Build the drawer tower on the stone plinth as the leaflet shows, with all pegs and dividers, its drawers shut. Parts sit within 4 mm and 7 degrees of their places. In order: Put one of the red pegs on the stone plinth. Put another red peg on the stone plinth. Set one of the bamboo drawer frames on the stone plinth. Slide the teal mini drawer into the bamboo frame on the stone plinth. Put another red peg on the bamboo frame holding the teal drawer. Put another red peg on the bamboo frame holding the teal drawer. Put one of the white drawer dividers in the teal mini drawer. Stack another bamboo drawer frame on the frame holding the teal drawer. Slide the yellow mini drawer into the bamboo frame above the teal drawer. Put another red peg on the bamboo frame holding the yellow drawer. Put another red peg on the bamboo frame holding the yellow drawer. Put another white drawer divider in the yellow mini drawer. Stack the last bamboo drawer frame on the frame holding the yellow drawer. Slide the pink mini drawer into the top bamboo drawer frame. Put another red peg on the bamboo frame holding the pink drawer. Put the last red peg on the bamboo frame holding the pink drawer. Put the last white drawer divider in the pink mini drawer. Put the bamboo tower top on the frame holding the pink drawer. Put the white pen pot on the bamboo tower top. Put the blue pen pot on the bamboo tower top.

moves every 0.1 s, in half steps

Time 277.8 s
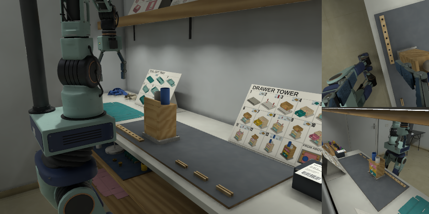C514 R442539548500600500584500554100e433432468

hold
hold
hold
hold
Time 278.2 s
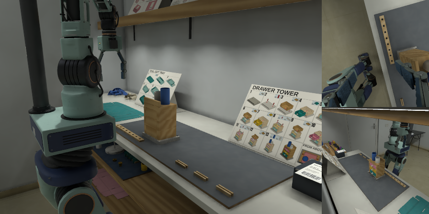C514 R442539548500600500584500554100e433432468

hold
hold
hold
hold
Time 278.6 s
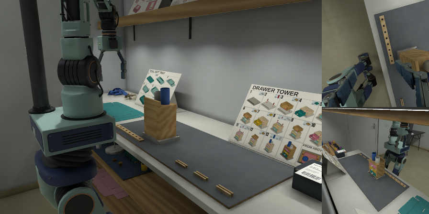C514 R442539548500600500584500554100e433432468

done
